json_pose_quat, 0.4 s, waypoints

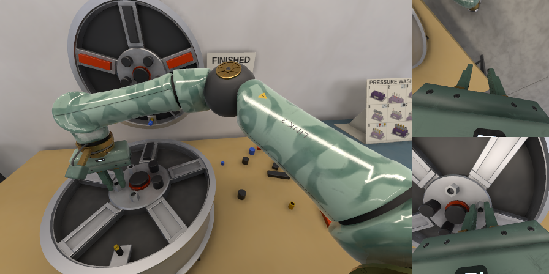R 554 13 183, 0 0 -100, 20 98 0, 18. L 384 423 269, -1 0 -100, -28 96 0, 35. Base. Head -32 34. Camera 186 -46 528, 71 -44 -56, -52 -85 0
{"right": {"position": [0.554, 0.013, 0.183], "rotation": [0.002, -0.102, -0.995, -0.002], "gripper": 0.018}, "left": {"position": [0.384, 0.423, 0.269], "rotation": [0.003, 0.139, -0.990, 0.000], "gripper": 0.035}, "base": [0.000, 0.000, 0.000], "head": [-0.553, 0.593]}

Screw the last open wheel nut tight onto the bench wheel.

{"right": {"position": [0.557, 0.013, 0.184], "rotation": [0.002, -0.189, -0.982, -0.001], "gripper": 0.033}, "left": {"position": [0.385, 0.423, 0.269]}}
